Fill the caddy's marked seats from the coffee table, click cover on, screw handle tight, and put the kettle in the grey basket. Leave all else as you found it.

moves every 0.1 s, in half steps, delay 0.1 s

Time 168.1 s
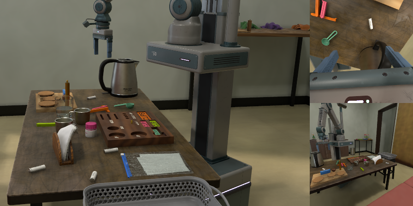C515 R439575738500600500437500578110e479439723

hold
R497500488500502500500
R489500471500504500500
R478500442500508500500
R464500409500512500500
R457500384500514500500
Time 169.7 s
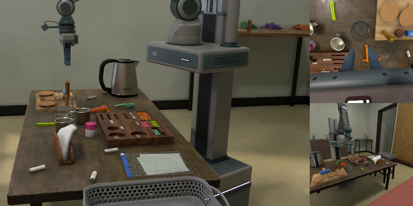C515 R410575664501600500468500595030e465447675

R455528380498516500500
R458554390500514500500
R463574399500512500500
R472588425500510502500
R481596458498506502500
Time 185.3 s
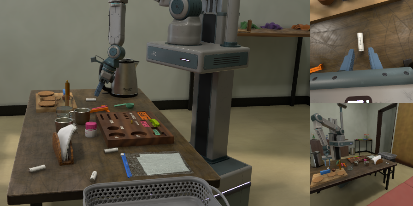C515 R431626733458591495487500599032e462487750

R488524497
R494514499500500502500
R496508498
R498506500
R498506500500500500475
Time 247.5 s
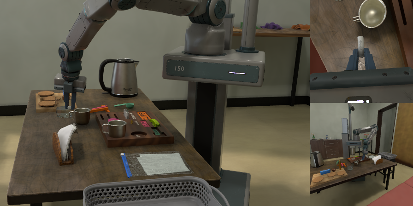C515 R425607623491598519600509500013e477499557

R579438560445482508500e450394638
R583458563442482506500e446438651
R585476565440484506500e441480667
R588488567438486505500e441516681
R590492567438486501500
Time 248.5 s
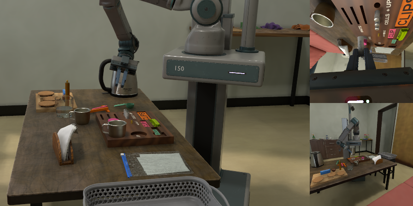C515 R470593655491564424598521506013e458487640

R524522518485496496500e502552538
R509548507494498499500
R502568500
R500578500
R500568500
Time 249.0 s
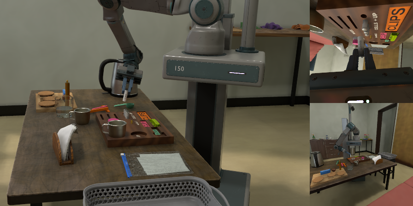C515 R475606658494555417598519506013e459505654

R500548500
R500524502
hold
hold
hold
hold
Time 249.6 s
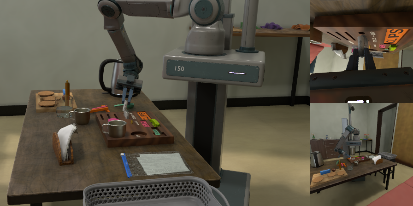C515 R475612658494556417598519505013e459510655

R500504498
R500508496
R499510494
R501510494
R502510496
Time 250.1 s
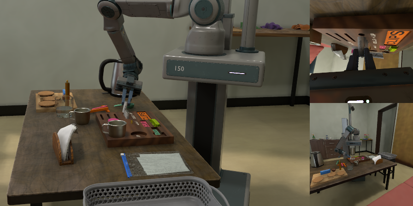C515 R475614657494556417598519506013e459511655

R500508500
R502506502
R504504500
R498504500501500490500e494510485
R494506499502500480500
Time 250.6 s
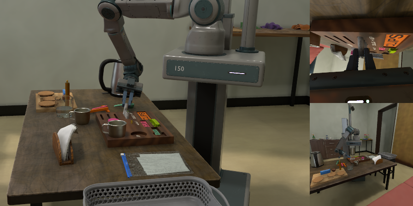C515 R475616657494556417598519505013e459513655

R494506499502500482500
hold
hold
hold
R496506500499500492500
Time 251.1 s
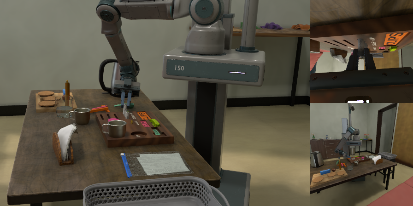C515 R474617657499557418599509505013e458514652

R494512499500500484500
R496518498500500486500
R498518500501500494513
R500512500
hold
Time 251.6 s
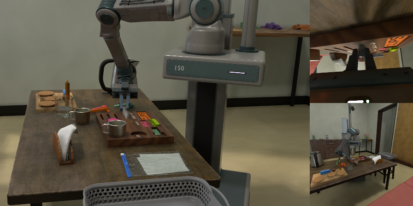C515 R473620657505557418600500506026e458518651

hold
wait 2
R500480500
R500460500
R500444500
R500436500
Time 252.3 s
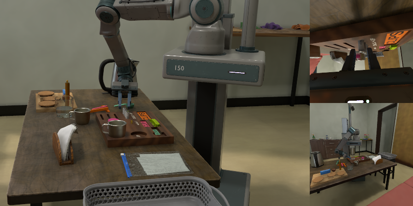C515 R473615657504557418600500505026e457512650

R500418500e496438478
R502400500e499424476
R502390500e503416475
R500392500e508418477
R500414498e508438479
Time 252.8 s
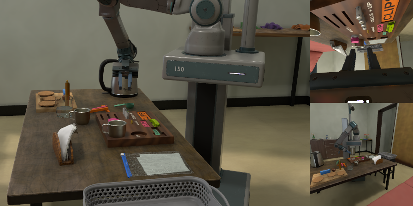C515 R473590657504557418600501505026e458492644

R500442498
R500470500
R500490500
hold
hold
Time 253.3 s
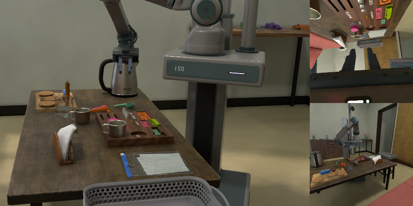C515 R473580657504557418600500505026e459486641

B497500500
B490500500
B479500500
B468500500
B457500500
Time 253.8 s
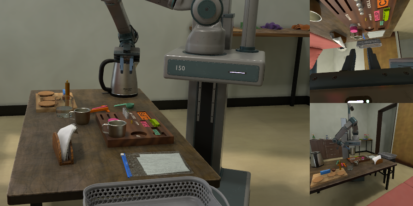C515 R475580662504557418600500505026e460486645

B449500499
B442500499
B436500500
B433500500
B431500500
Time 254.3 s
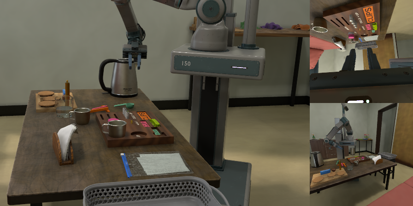C515 R482580691504557418600500505026e467486672

B432500500
B434500500
B439500500
B444500500
B452500500
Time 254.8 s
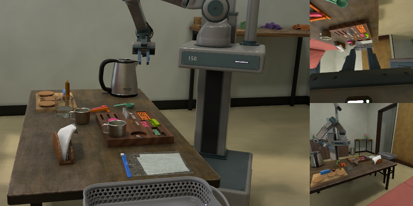C515 R491580725504557418600500505026e476486706

B461500500
B472500500
B483500500
B493500499
B500500494
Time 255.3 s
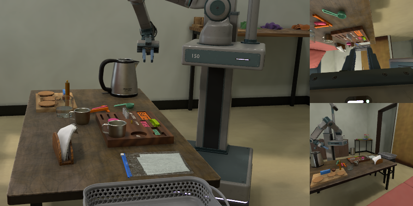C515 R496580740504557418600500505026e481486725

B503500484
B504500472
R500500502 B504500460
B505500451
B506500442
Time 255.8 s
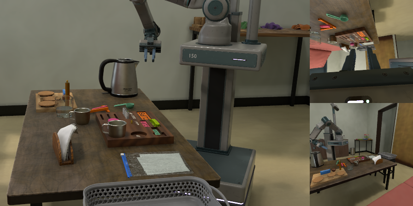C515 R497580746497557418600500496026e481486730

B508500435
B509500429
R502500502 B509499424
B509499420
B509499417
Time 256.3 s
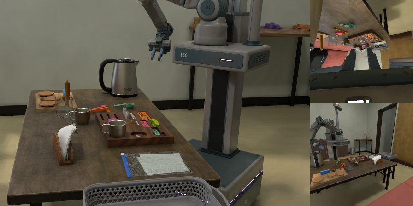C515 R507580762474557422595500469026e488486753

B510499417
B510499418
B510499421
B509499425
B508499431
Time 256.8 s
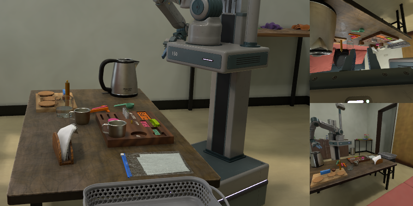C515 R519580773454557432583500445026e497486768

B507499438
B506499446
R498498498 B505500455
B504500466
R498500500 B503500476
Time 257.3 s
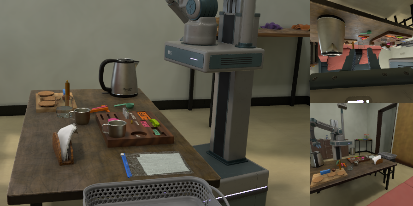C515 R531580780441557443569500428026e510486781

B502500486
hold
hold
hold
R495500492502488498500 B500500500
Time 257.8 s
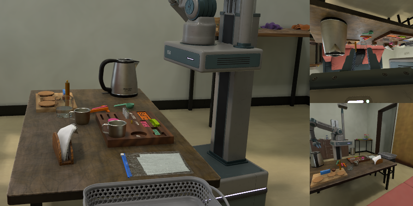C515 R533580781439557445568500426026e512486783

R488500483504472496500
R479502472509446493500
R472504463513426493500
R467504457515412494500e395484417
R467504455518408496500e393482401
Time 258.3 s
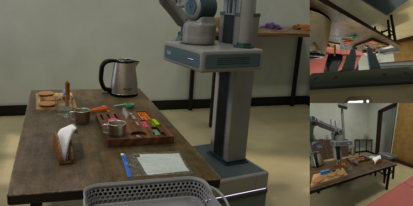C515 R527580773477565428595501470026e494483770

R467506457518406498500e400476388
R467508459518406500500e413472379
R466516463519406504500e424474373
R464520464517406506500
R464524464515406510500
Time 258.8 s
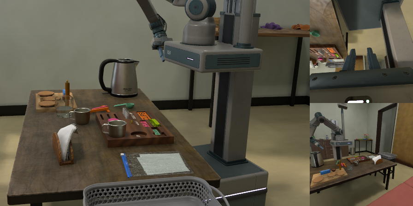C515 R519583764530576442589501546026e474477745

R462528466513406513500
R460528466512406515500e477474380
R458528464508406515531e488474387
R456528462506408517500e502468403
R456528461502408518500e510466421
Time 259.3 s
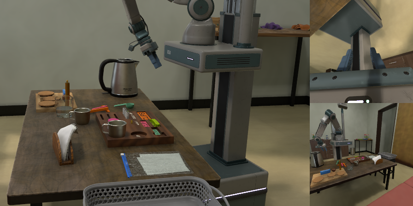C515 R508590755551585488521501598055e466470713

R455526459500406518500e516464440
R453526457496406519500e518466462
R455526455492408519500
R455528453490408515500
R456526450489406513500
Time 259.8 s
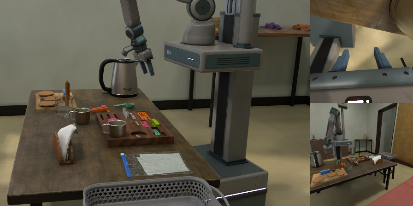C515 R495598742527593523433501574057e470460700

R456526444487406511500
R460526442483408510500
R461526440481408506500
R465526437480406502500e491514511
R467526435482406500500e490518505
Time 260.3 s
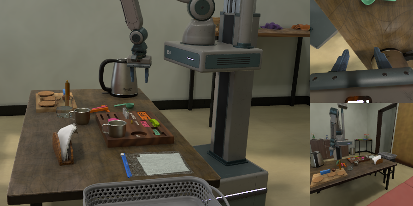C515 R484605726500598519400501496057e469462701

R471526435482408498500
R475526434483408494500
R479524436485410492500
R482524442489418489500
R487516457491438491500
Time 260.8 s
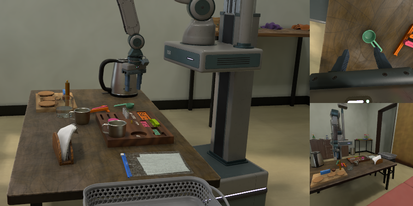C515 R478611711496600504430500428057e467466699

R493510473495460494500
R497504488498480496500
R500502496
hold
hold
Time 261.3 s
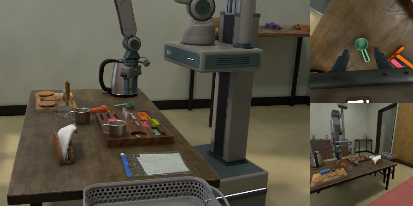C515 R477614706500600500451500413057e466468697

R500510500500502502500
R498522500
R498538500500504500500
R498552502500506500500e476556505
R498556502500506500500
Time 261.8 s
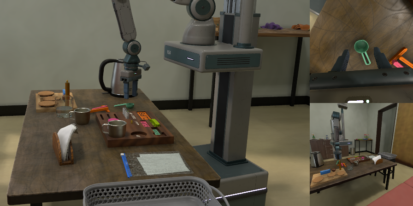C515 R476619706500600500449500414057e464472696

R500548500500504500500
R500532498
R500518500
hold
hold
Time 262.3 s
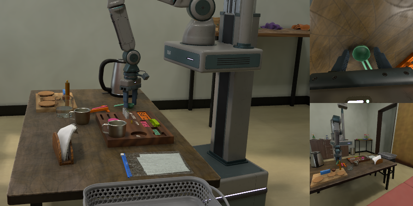C515 R476629706500600500447500415057e460484696

R500500500500500500477
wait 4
R500500500500500500495
hold
hold
R504478481500504500500
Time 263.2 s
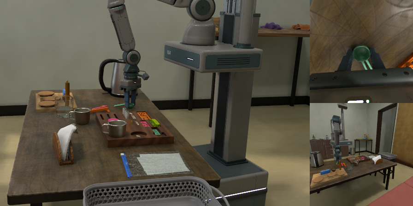C515 R476629706500600500447500415039e460484696

R508458459500510500500
R516448426500518500500
R522448401500526500500
R526448385500530500500
R529448380500530500500
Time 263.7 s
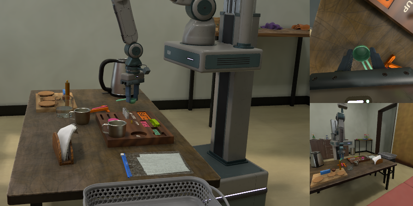C515 R480618689499600500435500424039e465474683

R531450380500530498500
R533452380500530500500
R535462378500532500500
R539474375498532500500
R541492375498532500500
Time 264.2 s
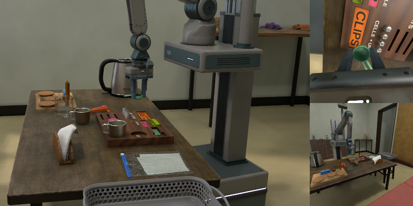C515 R489605653499600501414500448039e487458653

R543506375500532500500
R545518375500532498500
R545526376500532500500
R546532380500532500500
R548532380498532500500
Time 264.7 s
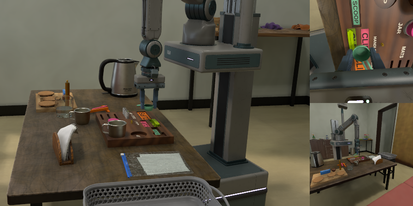C515 R500610620500600501403500476039e509464628

R546532384498532500500e607546424
R543530393500528500500e611548432
R535522416500520500500e588540454
R523514447500514500500
R509506475
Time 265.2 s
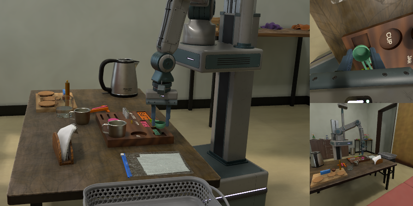C515 R510617597500600501400500497039e530474614

hold
hold
hold
hold
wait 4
R494510505
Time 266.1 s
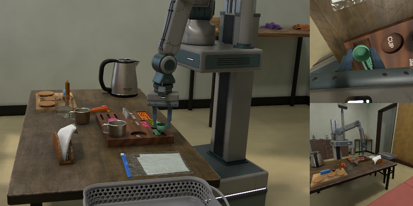C515 R510617595500600501400500499039e533475613

R492518505
R492520505
R496516502
R498514502
R498514500
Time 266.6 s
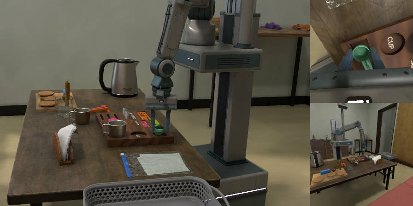C515 R509621596500600501400500499039e530478612

R500512500
R500508500
hold
hold
hold
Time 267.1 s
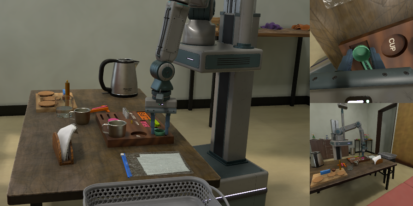C515 R509624596500600501400500499039e529481612

R500500500500500500510
R500500500500500500507
hold
hold
hold
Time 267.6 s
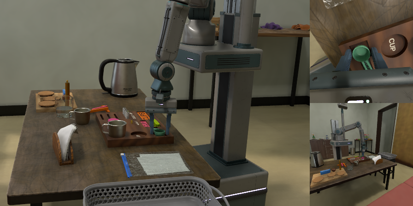C515 R509624596500600501400500499046e529481612

hold
R498466502
R494436505500502500500
R478438520500510502500
R458462543502520500479
R433484568502530500500
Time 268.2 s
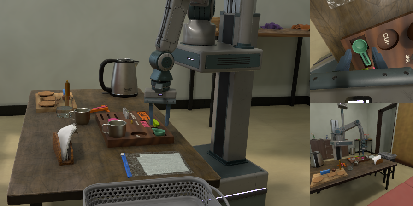C515 R506614599499600501400499504046e529471616

R415494586504536500500e421488531
R408500596504540500500e415496535
R406500599504542498500e412498542
R406500603504542498500e412500546
R408500602504540498500e419502549
